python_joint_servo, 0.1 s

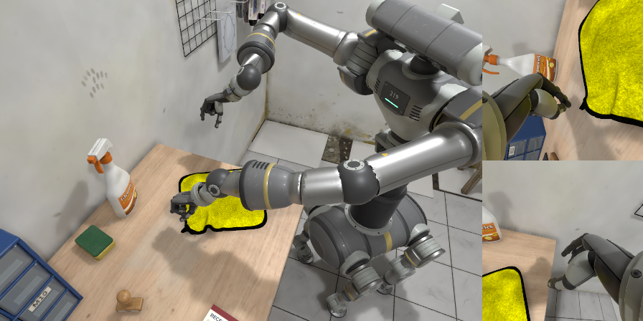R joints 126 60 -122 116 -128 76 -46, 611 -297 1062, 37 20 -91, 47 -88 0, 33, tips 12 8 105, 12 71 105, 5 36 63, -8 34 55, -18 33 50. L joints 96 3 -108 45 83 -31 -18, 786 -39 943, 39 22 -89, -49 87 0, 0, tips 8 -40 101, 17 -38 103, 5 -37 60, -8 -34 53, -18 -33 48. Torso joints 247. Camera 804 466 1653, -26 -66 -71, -92 38 -1
right.servo_j([2.195, 1.042, -2.131, 2.032, -2.239, 1.329, -0.801])
right.gripper.move(0.033)
right.move_thumb(0.012, 0.008, 0.105)
right.move_index(0.012, 0.071, 0.105)
right.move_middle(0.005, 0.036, 0.063)
right.move_ring(-0.008, 0.034, 0.055)
right.move_little(-0.018, 0.033, 0.050)
left.servo_j([1.674, 0.056, -1.879, 0.788, 1.454, -0.543, -0.311])
left.gripper.move(0.000)
left.move_thumb(0.008, -0.040, 0.101)
left.move_index(0.017, -0.038, 0.103)
left.move_middle(0.005, -0.037, 0.060)
left.move_ring(-0.008, -0.034, 0.053)
left.move_little(-0.018, -0.033, 0.048)
torso.move(0.247)

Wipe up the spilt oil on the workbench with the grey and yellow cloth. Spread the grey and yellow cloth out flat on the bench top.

right.move_thumb(0.012, 0.009, 0.105)
right.move_ring(-0.008, 0.034, 0.056)
right.move_little(-0.018, 0.032, 0.050)
left.servo_j([1.656, 0.083, -1.829, 0.813, 1.522, -0.545, -0.471])
left.gripper.move(0.003)
left.move_thumb(0.010, -0.026, 0.103)
left.move_index(0.017, -0.052, 0.107)
left.move_middle(0.005, -0.037, 0.063)
left.move_ring(-0.008, -0.034, 0.055)
left.move_little(-0.017, -0.033, 0.049)
